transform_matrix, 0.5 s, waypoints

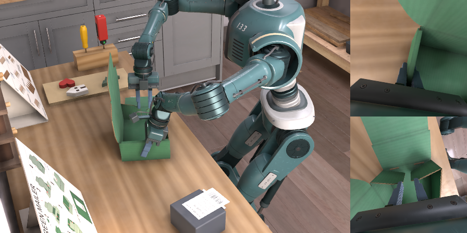R 457 -1 880, 2 14 -99, -100 -4 -3, 29. L 458 224 834, 39 2 -92, 4 -100 -1, 10. Base. Camera 378 1571 1877, -2 -83 -56, -100 4 -2
right matrix: 0.042 -0.999 0.023 0.457 -0.990 -0.038 0.137 -0.001 -0.136 -0.029 -0.990 0.880; gripper: 0.029
left matrix: 0.922 0.039 0.386 0.458 0.034 -0.999 0.020 0.224 0.386 -0.005 -0.922 0.834; gripper: 0.010
base: 0.000 0.000 0.000

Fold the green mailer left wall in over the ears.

right matrix: 0.040 -0.999 0.017 0.457 -0.991 -0.038 0.132 -0.003 -0.131 -0.022 -0.991 0.873; gripper: 0.030
left matrix: 0.892 0.045 0.451 0.462 0.044 -0.999 0.012 0.226 0.451 0.009 -0.893 0.825; gripper: 0.006
